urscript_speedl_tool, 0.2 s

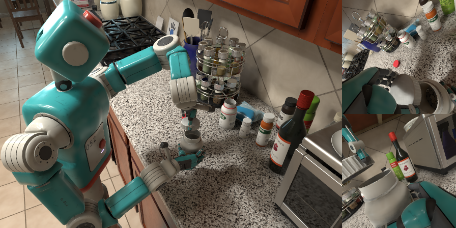R 62 548 550, 19 17 97, 98 1 -19, 61, tips 10 -5 82, 13 66 83, 3 65 83, -8 65 81, -19 61 71. L 59 469 572, 1 99 -11, -24 -10 -97, 47, tips 10 -3 82, 13 -60 83, 2 -61 83, -8 -57 80, -18 -55 72. Camera 674, 0 61 79, 100 0 0

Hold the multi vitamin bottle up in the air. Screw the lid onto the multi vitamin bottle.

speedl(in_tool([0.029, -0.023, 0.168, 0.18, 0.00, -0.03]), a=5) # right
rq_move(73) # right
set_thumb([0.000, 0.000, 0.000]) # right
set_index([0.000, 0.000, 0.000]) # right
set_middle([0.000, 0.000, 0.000]) # right
set_ring([0.000, 0.000, 0.000]) # right
set_little([0.000, 0.000, 0.000]) # right
speedl(in_tool([-0.013, -0.135, -0.004, 0.23, -0.06, 0.06]), a=5) # left
rq_move(126) # left
set_thumb([0.000, 0.000, 0.000]) # left
set_index([0.000, 0.000, 0.000]) # left
set_middle([0.000, 0.000, 0.000]) # left
set_ring([0.000, 0.000, 0.000]) # left
set_little([0.000, 0.000, 0.000]) # left
